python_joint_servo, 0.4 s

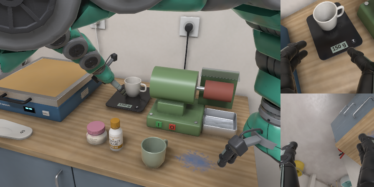R joints 26 5 5 20 -10 28 -96, 469 -488 203, 0 0 -100, 39 92 0, 126, tips 0 -75 146, 12 74 147, -12 74 147. L joints -9 6 -14 28 6 6 106, 685 123 114, 62 17 -77, -1 -97 -23, 87, tips 0 53 146, 12 -52 147, -12 -52 147. Camera 111 -533 550, 65 59 -48, 67 -74 0
right.servo_j([0.461, 0.089, 0.093, 0.349, -0.177, 0.492, -1.667])
right.gripper.move(0.126)
right.move_thumb(0.000, -0.075, 0.146)
right.move_index(0.012, 0.074, 0.147)
right.move_middle(-0.012, 0.074, 0.147)
left.servo_j([-0.157, 0.099, -0.248, 0.483, 0.104, 0.104, 1.845])
left.gripper.move(0.087)
left.move_thumb(0.000, 0.053, 0.146)
left.move_index(0.012, -0.052, 0.147)
left.move_middle(-0.012, -0.052, 0.147)

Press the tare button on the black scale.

right.servo_j([0.463, 0.088, 0.090, 0.349, -0.178, 0.492, -1.662])
left.servo_j([-0.120, 0.137, -0.376, 0.478, 0.201, 0.034, 1.961])
left.gripper.move(0.091)
left.move_thumb(0.000, 0.055, 0.145)
left.move_index(0.012, -0.054, 0.147)
left.move_middle(-0.012, -0.054, 0.147)
